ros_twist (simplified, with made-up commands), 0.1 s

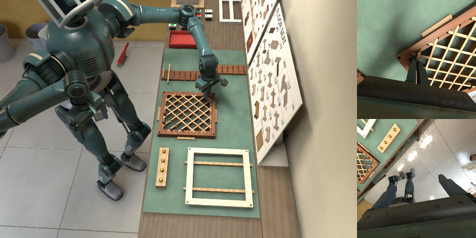R 360 -298 1188, 0 0 -100, 0 -100 0, 110. L 499 251 915, 0 0 -100, -27 -96 0, 5. Base. Camera 972 -673 2057, -35 51 -79, 84 55 -2

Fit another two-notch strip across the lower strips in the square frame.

right_twist: {linear: {x: 0.000, y: 0.000, z: 0.000}, angular: {x: 0.00, y: 0.00, z: 0.00}}
right_gripper: {position: 0.110}
left_twist: {linear: {x: 0.002, y: 0.003, z: -0.004}, angular: {x: 0.00, y: 0.00, z: 0.00}}
left_gripper: {position: 0.000}
cmd_vel: {linear: {x: 0.000, y: 0.000}, angular: {z: 0.00}}
